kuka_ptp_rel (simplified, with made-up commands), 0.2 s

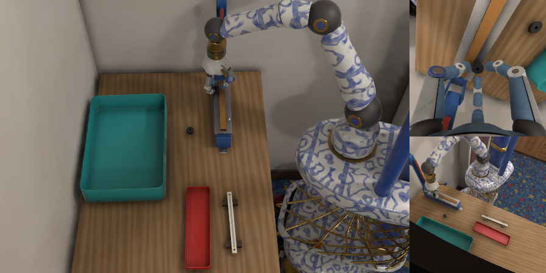R joints 19 27 22 91 -10 63 -12, 545 -25 99, 1 1 -100, 96 29 1, 29, tips 0 -24 146, 20 12 145, -18 11 145. Torso joints 398. Camera 159 1132 1448, 21 -56 -80, -94 -33 -2

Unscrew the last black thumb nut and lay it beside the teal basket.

PTP_REL {A1 0.07, A2 0.45, A3 0.05, A4 0.74, A5 -0.30, A6 -1.13, A7 0.23}
GRIP(24.7)
SET_thumb({thumb_x 0.0, thumb_y 1.2, thumb_z -0.2})
